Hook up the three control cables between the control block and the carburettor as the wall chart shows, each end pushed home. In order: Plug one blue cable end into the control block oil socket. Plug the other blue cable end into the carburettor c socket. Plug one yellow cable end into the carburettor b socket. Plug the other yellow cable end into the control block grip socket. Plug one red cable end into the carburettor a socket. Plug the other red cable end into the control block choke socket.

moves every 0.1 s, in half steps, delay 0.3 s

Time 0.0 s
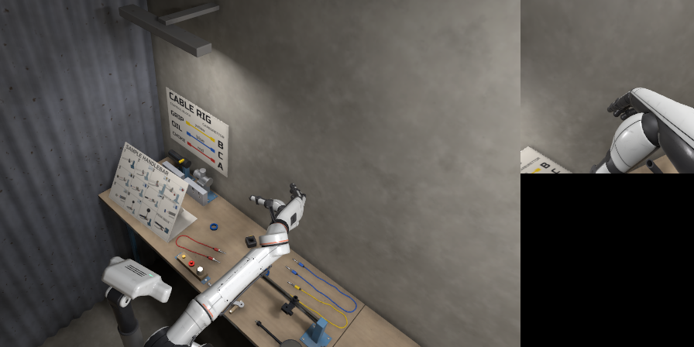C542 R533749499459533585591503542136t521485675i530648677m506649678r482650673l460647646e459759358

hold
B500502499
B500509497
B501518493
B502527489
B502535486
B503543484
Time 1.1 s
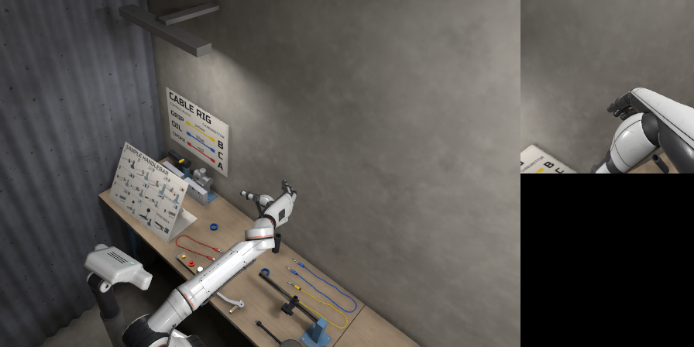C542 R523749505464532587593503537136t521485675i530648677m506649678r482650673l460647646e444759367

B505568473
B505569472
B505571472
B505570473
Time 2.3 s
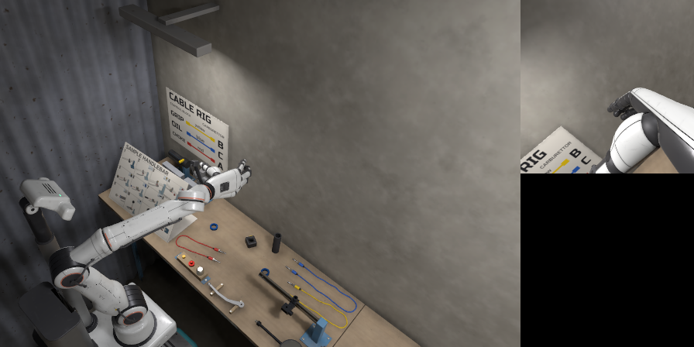C542 R484749536485533593599503515136t521484675i530648677m506649678r482650673l460647646e376759419

B501518492
B501510496
hold
hold
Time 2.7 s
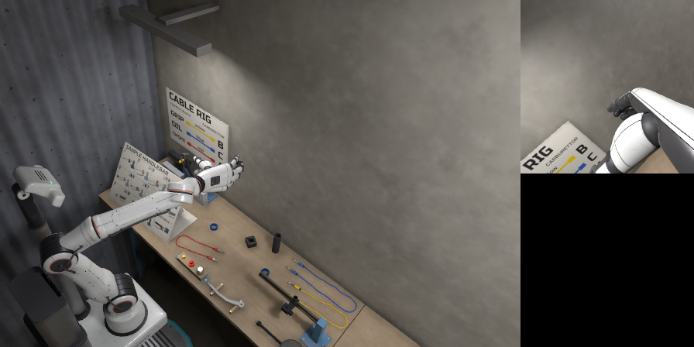C542 R477749543488533594599503511136t521484675i530648677m506649678r482650673l460647646e364759431

hold
hold
hold
R500496500
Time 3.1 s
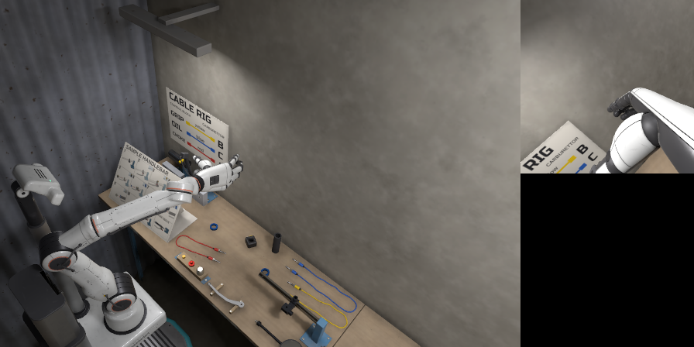C542 R477749543489533594599503511136t521484675i530648677m506649678r482650673l460647646e363759433

R500488500e500490500
R500478500e500476500
R501466497e500464500
R501458497e500460500
R502448499e503456501
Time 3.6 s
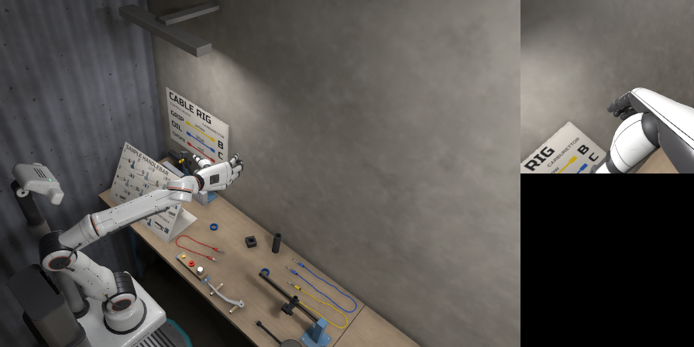C542 R477748543489533594599503511136t521484675i530648677m506649678r482650673l460647646e363759433

R500448500e503458501
R500452500e500458500
R500456500e500458500
R502460499e500460500
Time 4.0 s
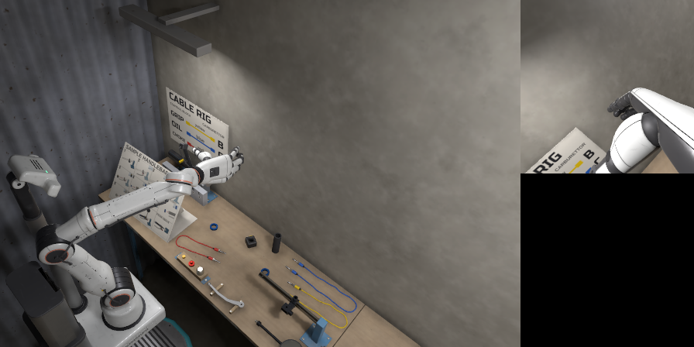C542 R477738543489533594599503511136t521484675i530648677m506649678r482650673l460647646e363750433

R500462500e500460500
R499460498e499460498
R499460498e499460498
R502460499e500460500
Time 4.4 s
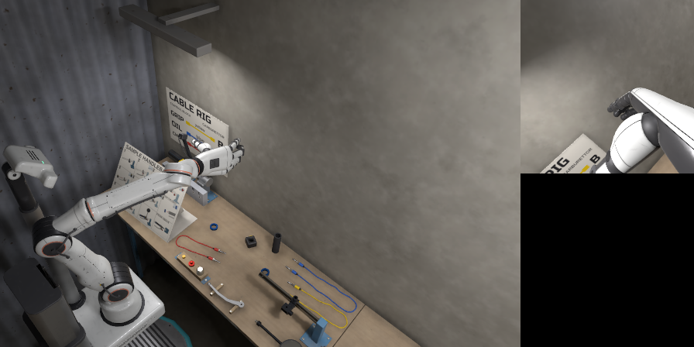C542 R477728543489533594599503511136t521484675i530648677m506649678r482650673l460647646e363741433

R502460499e500460500
R502460499e500458500
R499460498e500460500
R500460500e500460500
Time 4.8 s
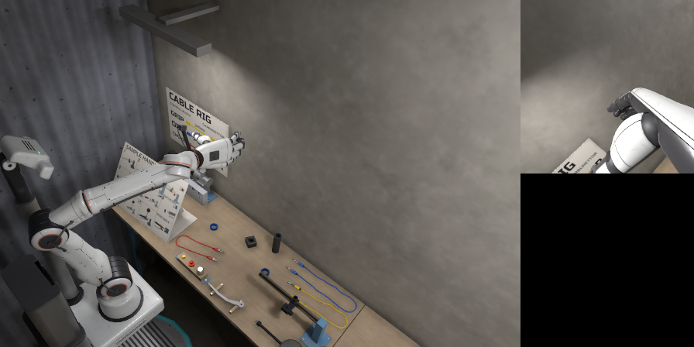C542 R477720543489533594599503511136t521484675i530648677m506649678r482650673l460647646e363732433

R500458500e500460500
R502458499e500458500
R501460497e500458500
R500464500e497458499
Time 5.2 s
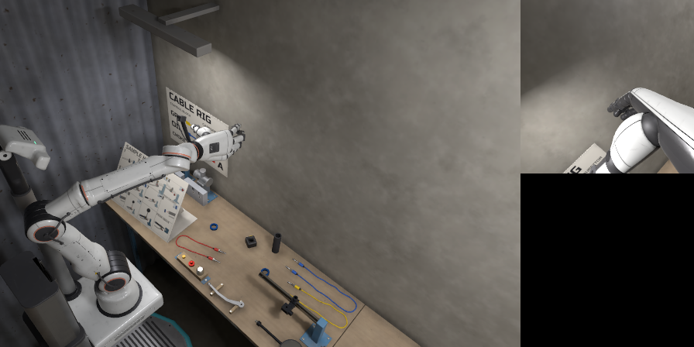C542 R477711543489533594599503511136t521484675i530648677m506649678r482650673l460647646e363724433

R500474500e496464498
R500486500e497478499
hold
hold
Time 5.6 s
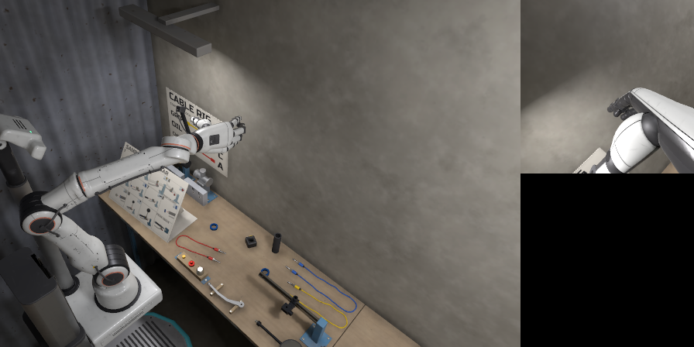C542 R477703543489533594599503511136t521484675i530648677m506649678r482650673l460647646e363715433

hold
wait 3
Ri501500500r500489502l500498501
Ri502500500m502500500r500447494l502472509
Ri503500500m503500500r502413457l508428497
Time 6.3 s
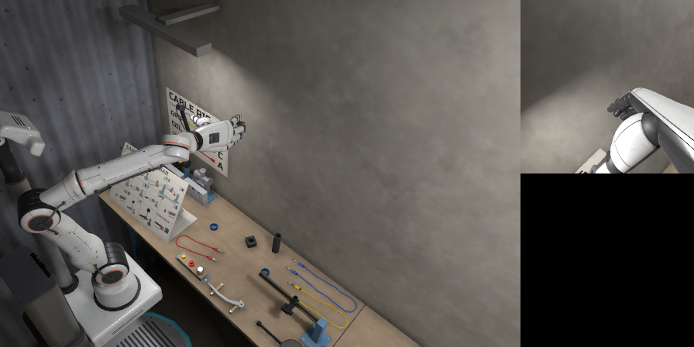C542 R477702543489533594599503511136t521484675i530648677m506649678r482650673l460647646e363712433

Rr504428428l510414458
Rr502467438l507445433
Rr501494470l502483450
Ri501500500r501499494l499503480
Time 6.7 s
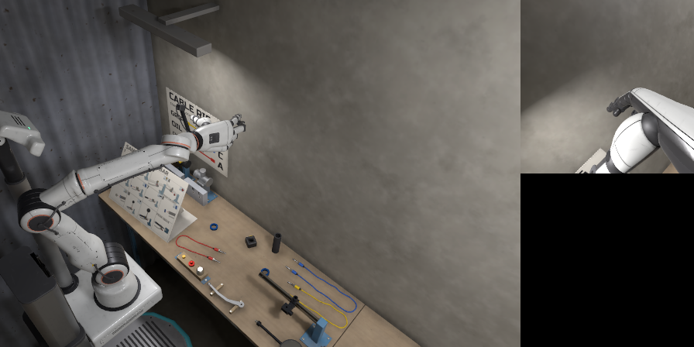C542 R477702543488533594599503511136t521485675i532648677m508649678r484572646l466590651e363712433

Rr501500497l501501494
R500500500t500505501i500492501m500494500r500501494l501501495
R499502503497498499500t500511501i500486501m500489500
R498508508493494500500t500512501i500487500m500488500
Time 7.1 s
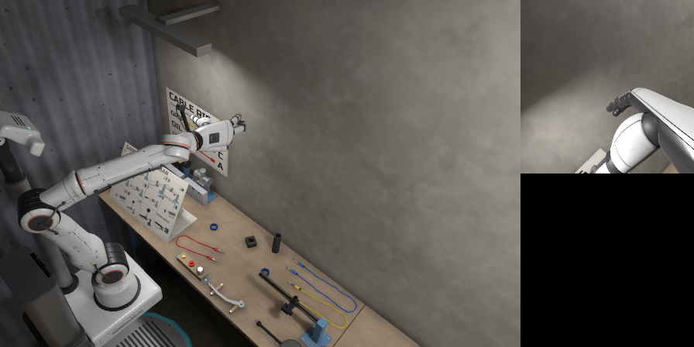C542 R477702543489533594599503511136t521484675i534648677m509649678r486556600l469556589e363712433

R499512513490492499500t500513500i500489500m500488500
R498516516489490498500t500512500i500488500m500488500
R495520518487488499500t500512500i500488500m500488500
R491526523486486497500t500513500i500489500m500488500
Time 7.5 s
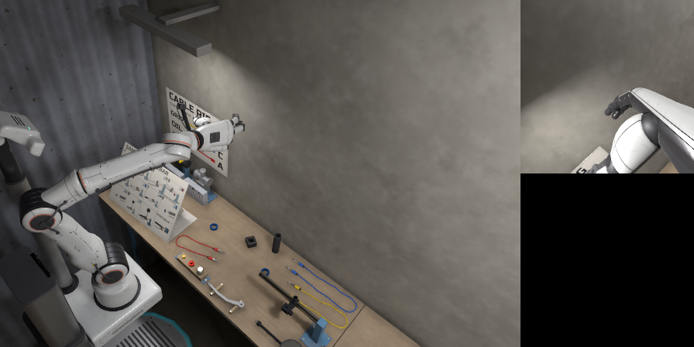C542 R477704545486536592599503514118t522496677i534633678m508637678r486557594l470556584e364711433

R487530525485484495500t500512500i500488500m501488500
R485532524482484495500t500511500i500488500m501488500
R481532526483486492500t500510500i500488500m500488500
R479534526483486492500t500510500i500488500m500488500
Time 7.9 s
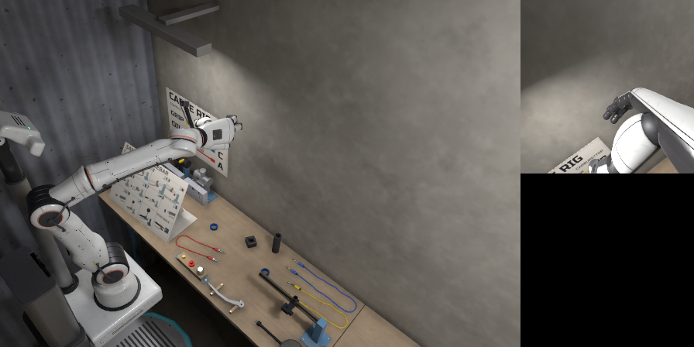C542 R475709549479545587597503522086t522513677i533618678m508621678r486557594l470556584e369710435

R476534525483486492500t500509500i500488500m500488500
R475532524483488489500t500509500i500495500m500488500
R473532525485488488500t500510500i500495500m500495500
R470534527483488489500t500504500i500499500
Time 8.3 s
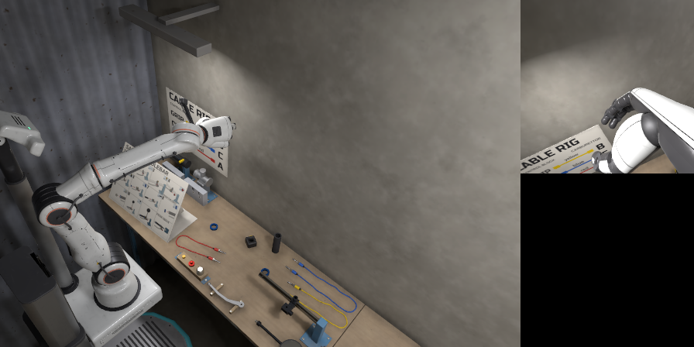C542 R470718554472558577594502533057t522526677i533602678m509605678r486557594l470556584e373708436

R468534528483488489500t500506499i500493499m500496499r500501498l500500499
R465534530483486489500t500501500i500499500m500497500r500500499l500499500
R462534529485486488500t500504499i500498499m500498499
R462534529485488488500t501514497i499494499m500494498r500501497l501500498
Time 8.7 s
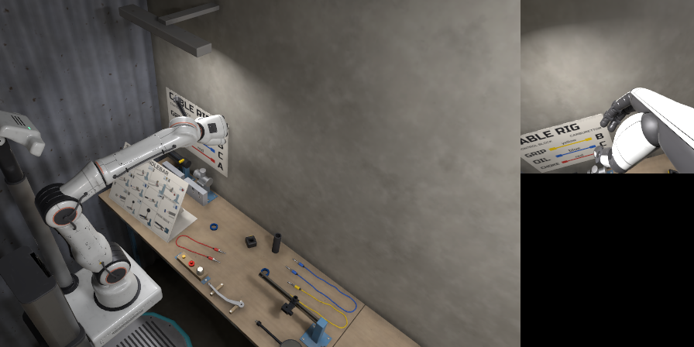C542 R464726559471569566591499541041t522535677i533596678m509598678r486557594l470556584e376708435

R459536532485488488500t499500500i500501500m500499500r500500501l501500500
R458536534485488488500t500505500i500498500m500497500r500500499l500501499
R455538534483486489500t499493502i501505501m500504502r500500502l500500502
R452538533483486489500m500503501
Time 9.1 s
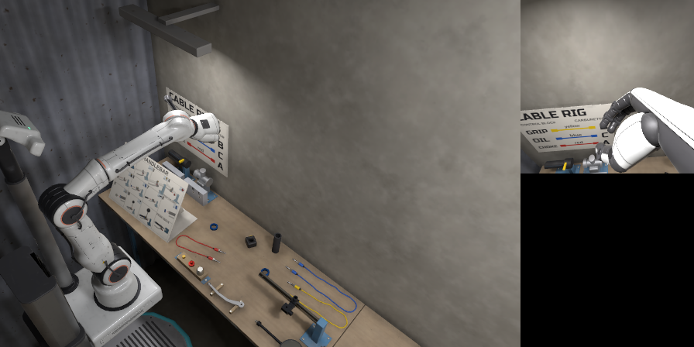C542 R456734566472579555587496550026t522544675i533590677m509592676r486557592l470555583e380708435

R452538533486488490500
R451540534486488490500
R451540534485486491500
R451540534483486492500
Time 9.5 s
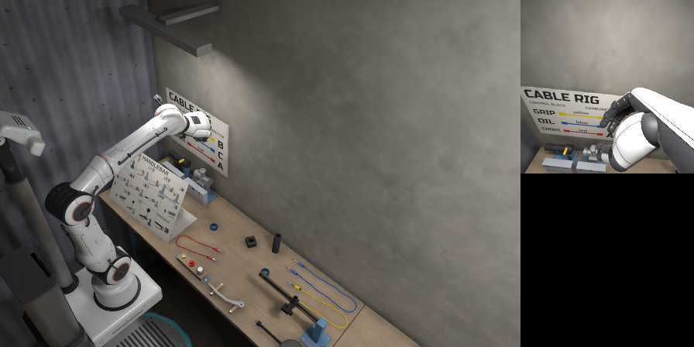C542 R446743573475587542581495558035t521539676i534595678m509595678r486557594l470555585e384707436

R451540534483488492500
R451538532484488494500
R454538528482488495500
R459538524481488496500
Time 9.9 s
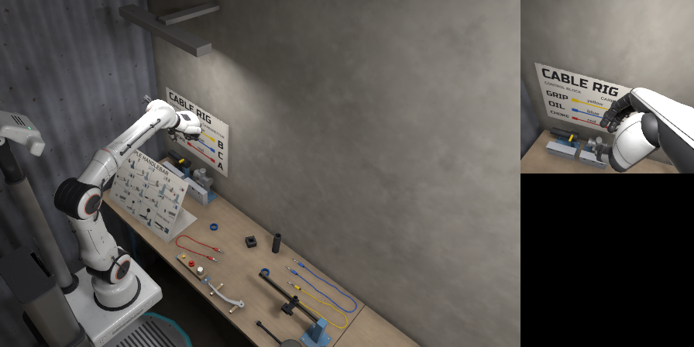C542 R436752580478593528575498566036t521538677i534595678m509595678r486557594l470555585e388706441

R462534522480488499500
R467532519479490501500
R471530514479492501500
R476526511479492501500
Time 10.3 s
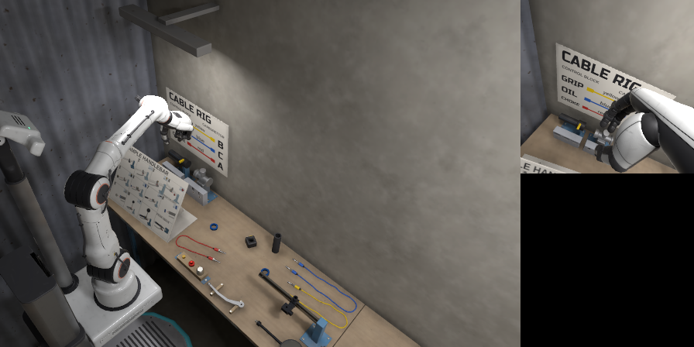C542 R426761586481597513569504572036t521538677i534595678m509595678r486557594l470555585e392706449

R479524509479492504500
R483524506478494507500
R486522504478494507500
R491518501478494507500
